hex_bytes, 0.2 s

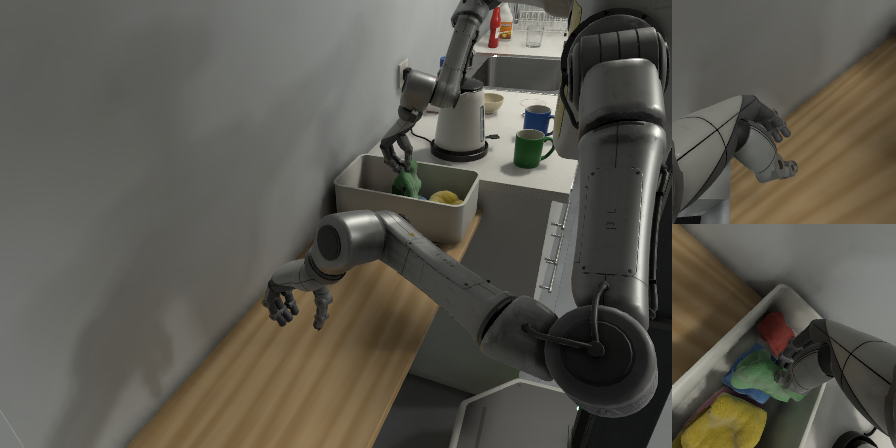R 150 664 1308, 32 94 -11, -87 34 36, 1, tips 18 44 133, 24 62 135, 7 62 135, -11 57 132. L -93 615 671, 0 100 0, 86 0 -50, 40, tips 14 -23 134, 25 -78 136, 7 -79 135, -11 -79 131. Camera 818, -3 54 84, 100 6 0

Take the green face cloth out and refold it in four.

8007A67B87C680C7FFFFF8008008008008008008008008008008008008018008008008008009D6800800800800800800800800800800800800
